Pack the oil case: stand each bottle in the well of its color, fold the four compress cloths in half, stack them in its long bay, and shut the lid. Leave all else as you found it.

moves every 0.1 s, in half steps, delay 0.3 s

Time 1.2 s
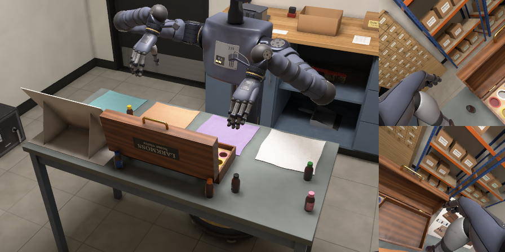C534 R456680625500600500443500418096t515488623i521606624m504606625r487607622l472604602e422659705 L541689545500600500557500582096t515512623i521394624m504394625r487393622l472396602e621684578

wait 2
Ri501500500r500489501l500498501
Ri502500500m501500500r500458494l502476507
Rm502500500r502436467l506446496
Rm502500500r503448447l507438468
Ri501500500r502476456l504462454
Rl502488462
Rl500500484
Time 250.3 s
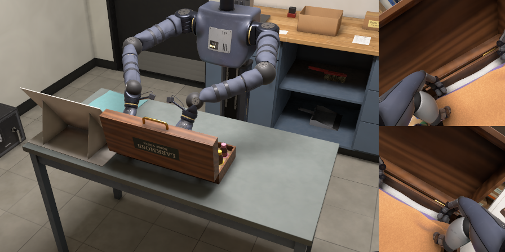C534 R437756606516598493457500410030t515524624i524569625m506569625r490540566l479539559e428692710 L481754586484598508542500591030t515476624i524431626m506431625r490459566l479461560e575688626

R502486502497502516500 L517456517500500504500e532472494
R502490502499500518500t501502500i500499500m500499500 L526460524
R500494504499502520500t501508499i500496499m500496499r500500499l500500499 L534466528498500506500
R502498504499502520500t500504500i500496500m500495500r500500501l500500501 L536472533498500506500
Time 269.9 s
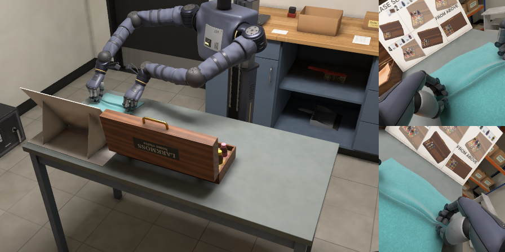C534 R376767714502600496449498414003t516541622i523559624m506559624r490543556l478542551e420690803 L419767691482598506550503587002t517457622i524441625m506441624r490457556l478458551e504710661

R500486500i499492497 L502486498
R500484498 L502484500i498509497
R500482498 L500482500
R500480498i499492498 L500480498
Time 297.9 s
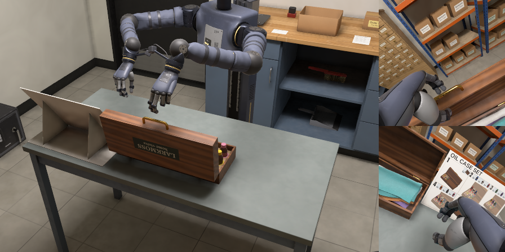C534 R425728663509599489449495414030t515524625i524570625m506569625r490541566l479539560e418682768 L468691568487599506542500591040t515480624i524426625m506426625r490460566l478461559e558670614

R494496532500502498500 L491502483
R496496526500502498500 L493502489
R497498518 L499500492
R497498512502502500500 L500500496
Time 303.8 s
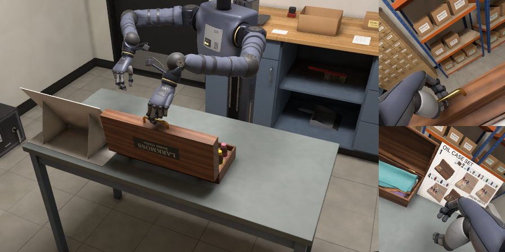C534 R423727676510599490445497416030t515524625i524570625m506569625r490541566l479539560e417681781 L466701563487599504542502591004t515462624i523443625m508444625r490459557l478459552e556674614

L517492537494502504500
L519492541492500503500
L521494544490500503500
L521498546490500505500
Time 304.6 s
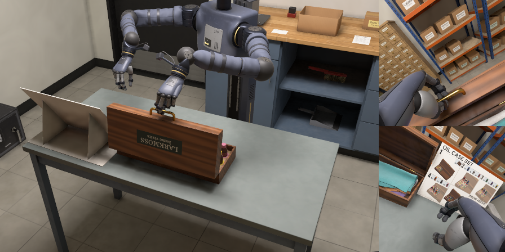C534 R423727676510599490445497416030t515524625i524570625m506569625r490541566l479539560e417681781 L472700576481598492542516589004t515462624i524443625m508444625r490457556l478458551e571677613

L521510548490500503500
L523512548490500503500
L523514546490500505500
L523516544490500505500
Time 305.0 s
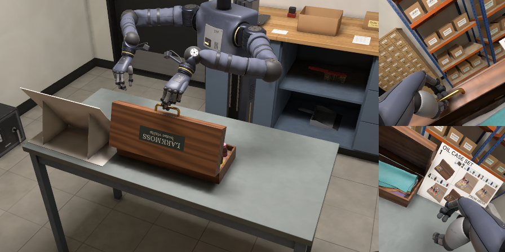C534 R423727676510599490445497416030t515524625i524570625m506569625r490541566l479539560e417681781 L477702586476596484541525588003t515462624i523443625m507444625r490457556l478458551e579678613

L521516544490500505500
L521520544490500505500
L521522544490500503500
L519524541492500503500t504477490m501511494
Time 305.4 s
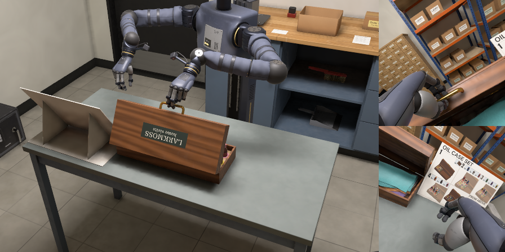C534 R423727676510599490445497416030t515524625i524570625m506569625r490541566l479539560e417682781 L481706595473593476540534585002t515461623i523443625m504445625r490457556l478458551e584681613

L519524539494500504500
L519526541494500504500t503480491i497515494m501512494
L517528539494500502500e504508500
L515528537494502502500
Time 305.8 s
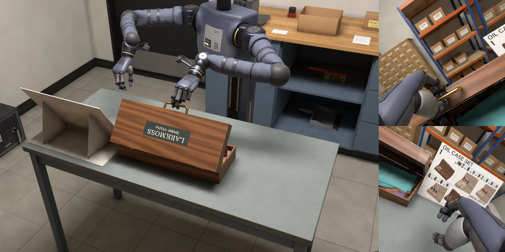C534 R422727676510599490445497416030t515524625i524570625m506569625r490541566l479539560e417682781 L485711603470590469539541582000t515458622i524443625m504445624r490457556l478458551e587684614

L516528535494502504500
L516530533494500504500
L514530531494500502500
L512530529494500502500
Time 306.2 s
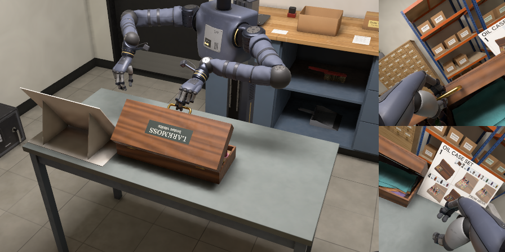C534 R422727676510599490445497416030t515524625i524570625m506569625r490541566l479539560e417682781 L488718610468588465538546580000t516457622i523443625m507447624r490457556l478458551e588686614

L510530527494500502500
L510530525494500502500t501482492i498515494
L508528523494502502500
L509528521496502502500
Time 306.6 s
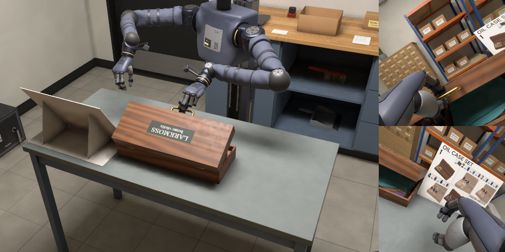C534 R422727676510599490445497416030t515524625i524570625m506569625r490541566l479539560e417682781 L491726615466585461536550578000t516457622i523443625m507447624r490457556l478458551e588691615

L507528519496500502500e492514501
L507528519496500502500e490514501
L507526517496500502500e492516503
L505524514496502500500e494514504
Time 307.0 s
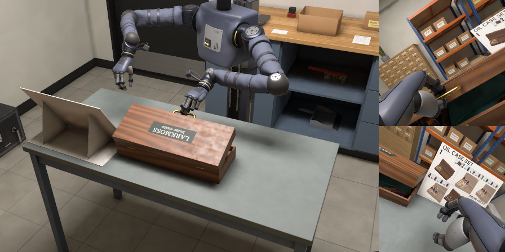C534 R423727676510599490445497416030t515524625i524570625m506569625r490541566l479539560e417682781 L492732618464583458536554576000t516457622i523444625m507448624r490457556l478458551e587695616

L505522514496502500500
L505522512496500500500
L503522512496500500500i497515493
L503520510
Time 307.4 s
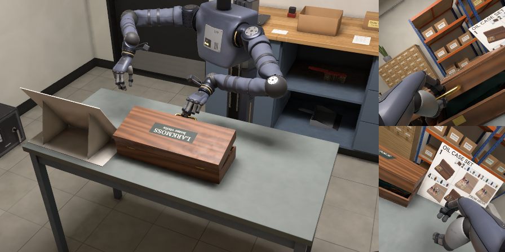C534 R423727676510599490445497416030t515524625i524570625m506569625r490541566l479539560e417681781 L493738620463581455535557575000t516456622i524444625m507448624r490457556l478458551e586698616

L503518510498502500500
L503516508496502500500
L503514508
L503514508498500500500
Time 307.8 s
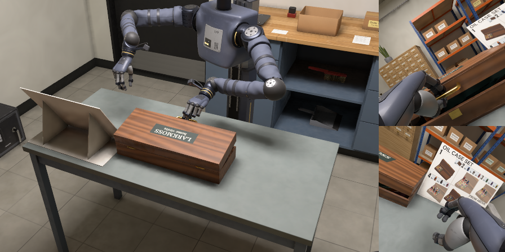C534 R423727676510599490445497416030t515524625i524570625m506569625r490541566l479539560e417682781 L494743622462580453534559573000t516456622i523445624m507449623r490457556l478458551e585701617

L501512508
L501510508
L502508506498500500500
L502506506
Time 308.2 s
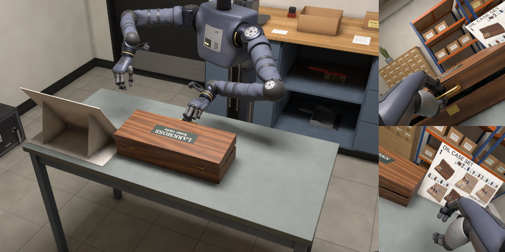C534 R423727676510599490445497416030t515524625i524570625m506569625r490541566l479539560e417682781 L494746622462579452534560572000t516456622i523445624m506449623r490457556l478458551e585704617

L502504506
hold
L502502506t501484493i497514494
hold
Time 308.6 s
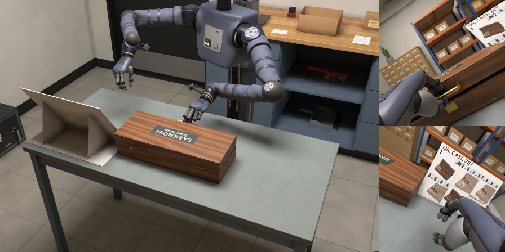C534 R423727676510599490445497416030t515524625i524570625m506569625r490541566l479539560e417682781 L494748622461578451533561572000t516456622i523445624m506449623r490457556l478458551e584705618

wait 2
L502500504
L502502504
L502504504
L502504504
L502506504
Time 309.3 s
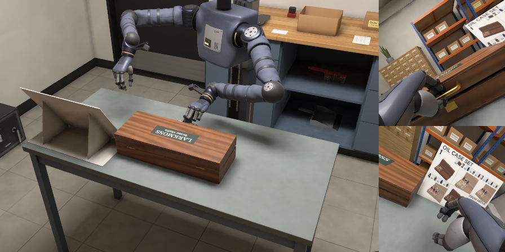C534 R423727676510599490445497416030t515524625i524570625m506569625r490541566l479539560e417682781 L494749623461578451533561572000t516456622i523445624m506449623r490457556l478458551e584705618

L500508504
L500508504
L502508504
L502508504
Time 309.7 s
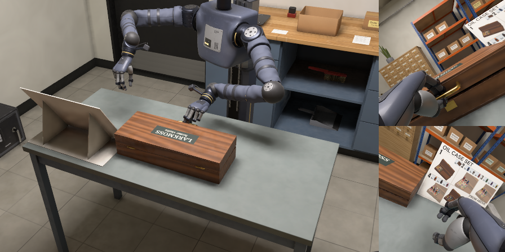C534 R423727676510599490445497416030t515524625i524570625m506569625r490541566l479539560e417682781 L494749623461578451533561572000t516456622i523446624m506450623r490457556l478458551e584706618

L500506502
L500504502
Lt500484493
hold
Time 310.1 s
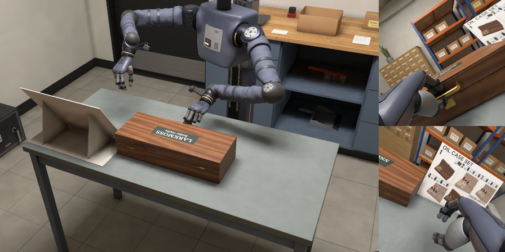C534 R423727676510599490445497416030t515524625i524570625m506569625r490541566l479539560e417682781 L494751623461578451533561572000t516456622i523446624m506450623r490457556l478458551e584706618

hold
Lt500492497i499507497m499504498
Lt501500500i500501500m500501500
L502498504t500501500i500499500m500499500
L504496506t500503500i500497500m501497500
L504496506t499503500i500497500m500496500e496494498
L504494504t499508501i500494500m500490500r500501502l500501501
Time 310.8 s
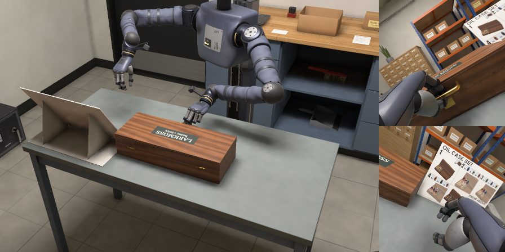C534 R423727676510599490445497416030t515524625i524570625m506569625r490541566l479539560e417682781 L494751623461578451533561572000t516457623i524445624m506450623r490457556l478458551e584707618

L506492506t499512501i500490500m500487500r500502504l500501504
L507488509i500489500m500487500r500501503l500501503
L509482511t500507501i500493500m500491501r500501506l501501505
L509480513t500504501i500500501m500498502r500501505
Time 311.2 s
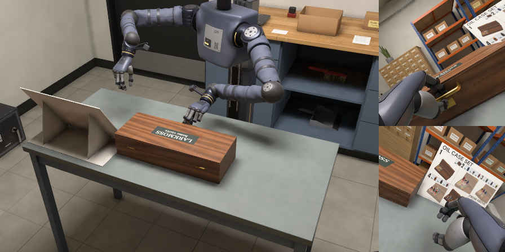C534 R423727676510599490445497416030t515524625i524570625m506569625r490541566l479539560e417681781 L495750624461578451533561572008t515463623i524439625m506441624r490458557l478459552e584706618

L509478519500502498500m500502501l500500503
Rt500496500i500503500m500504500 L508478525504502496500t500507500i500497500m500498500r500500502l500500502
Rt500488500i500512500m500512500 L502484530508504495500t500513500i500489500m500489500r500500502
Rt500497500i500503500m500503500 L492492533513506493500t500504500i500497500m500497500
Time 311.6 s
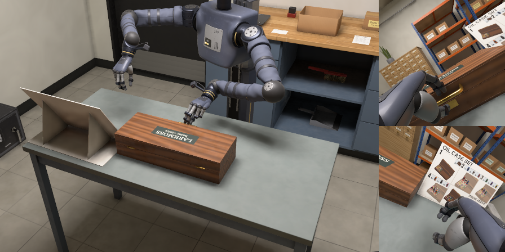C534 R423727676510599490445497416030t515524625i524570625m506569625r490541566l479539560e417681781 L497746626461578451534561572026t515472624i524431625m507431625r490460563l479460557e584705618

Rt500492500i500508500m500508500 L488498533515508493500t500508500i500493500m500493500l501500501e478494496
Rt500498500i500502500m500502500 L486502533515508491500t500503500i500498500m500498500
Rt500489500i500511500m500511500 L486502531513508491500t500512500i500488500m500488500l500501501
Rt500483500i500517500m500517500 L488500531513508491500t500518500i500482500m500482500
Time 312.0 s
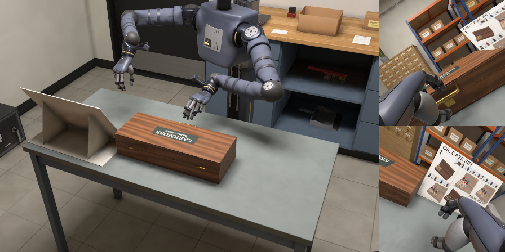C534 R423727676509599490445497416044t515517625i524576625m506576626r490541566l479539560e417682781 L496744633463583458539554574040t515480624i524426626m507426625r490460565l478460558e583705618

Rt501478499i500523499m500523499 L488500531515508491500t501521501i500476500m500476500
Rt501480498i500519498m500519499 L488502531515508491500t501521498i500480498m500479499
L486502533515508493500m500487500
L486502533515506493500
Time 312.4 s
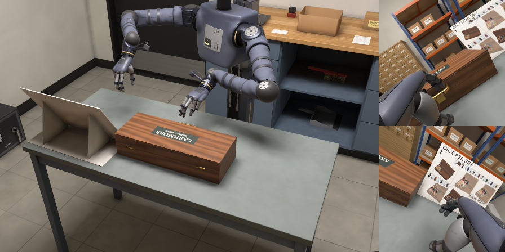C534 R423727676509599490445497416073t514504625i524591626m506591626r490541566l479539560e417682781 L494744640467589469547544577070t514495625i524410626m507411626r490460566l478461560e578704617

Ri500501500 L488500529513506491500
L488500527513506491500
L488500523511506493500e478494498
L490502521508506495500
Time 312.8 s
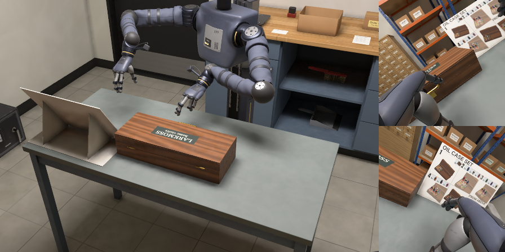C534 R423727676509599490445497416096t515488623i524606624m506606625r490541566l479539560e417682781 L491745648471594481553532578096t516512623i524399626m507393626r490460566l478461560e574705617

L495502518508504497500
L495502514506502496500
L495500510504502498500
L498500506502502498500
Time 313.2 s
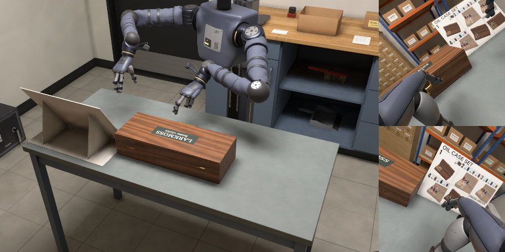C534 R423727676510599490445497416096t516487623i524606624m506606625r490541566l479539560e417682781 L489745653475596489558524578096t515512623i524399626m507393626r490460566l478461560e569705617

L500500502
hold
hold
hold
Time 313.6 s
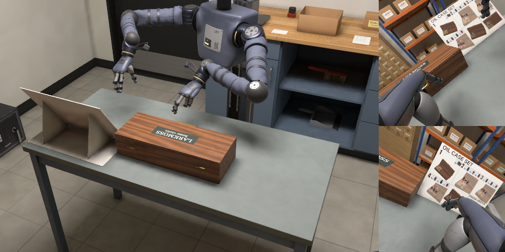C534 R423727676510599490445497416096t516487623i524606624m506606625r490541566l479539560e417682781 L488746655477597492559521578096t515512623i524399626m507393626r490460566l478461560e567705617

hold
hold
hold
hold
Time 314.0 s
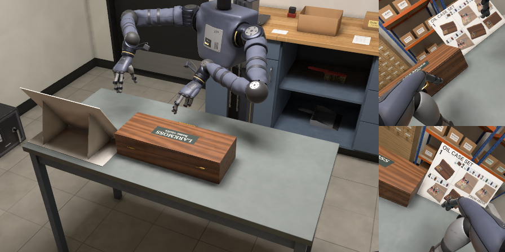C534 R423727676509599490445497416096t516487623i524606624m506606625r490541566l479539560e417682781 L488746655477597492559521578096t515512623i524399626m507393626r490460566l478461560e567705617

hold
hold
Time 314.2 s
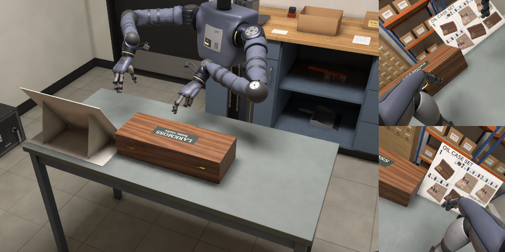C534 R423727676510599490445497416096t516487623i524606624m506606625r490541566l479539560e417682781 L488746655477597492559521578096t515512623i524399626m507393626r490460566l478461560e567705617

hold
hold
hold
hold
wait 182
done
